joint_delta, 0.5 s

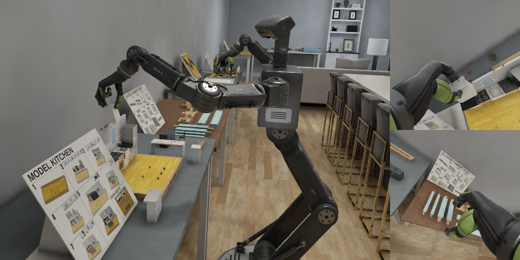R joints 114 106 -71 116 90 -95 18, 302 -499 317, 1 -1 -100, 98 -17 1, 67, tips 15 5 125, 24 88 126, 6 88 125, -10 40 66, -22 39 59. L joints 89 43 -60 63 63 -78 17, 661 352 281, 4 1 -100, -100 -4 -4, 27, tips 16 -26 124, 24 -68 125, 6 -68 125, -10 -43 56, -22 -42 51. Torso joints 452. Base. Camera 131 1687 598, 14 -95 -28, -99 -16 4

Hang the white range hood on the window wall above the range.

R500500500500500500500501t500500500r500500500l500500500 L489488502487506517480485t502479494i499510497m499510497r500501500l500500500 B500500500
